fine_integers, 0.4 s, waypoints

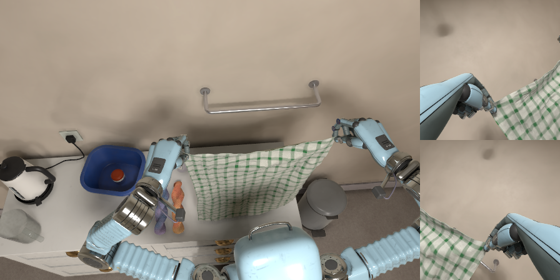R 388 -223 1484, 34 29 -90, 88 24 41, 0, tips 19 83 125, 19 94 128, 6 69 79, -10 65 58, -22 62 51. L 373 210 1481, 33 -30 -90, -88 25 -41, 0, tips 17 -79 126, 18 -94 128, 7 -71 80, -9 -65 57, -22 -62 51. Camera -44 156 2232, 52 -2 -86, -7 -100 -2
38750,-22271,148430,17477,23937,6778,0,1868,8318,12522,1877,9352,12830,639,6857,7906,-954,6457,5772,-2186,6221,5096,37274,20995,148122,-17378,24056,-6816,0,1740,-7889,12644,1805,-9425,12801,667,-7140,7977,-947,-6494,5745,-2154,-6232,5067

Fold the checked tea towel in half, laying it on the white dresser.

33585,-22246,148597,17429,24206,6520,59,1793,10156,11671,2227,7018,11847,738,6779,7503,-970,6463,5795,-2118,6220,5115,32897,20994,148349,-17330,24206,-6657,0,1842,-9769,11893,2245,-7314,11921,737,-7045,7581,-972,-6531,5744,-2127,-6224,5109
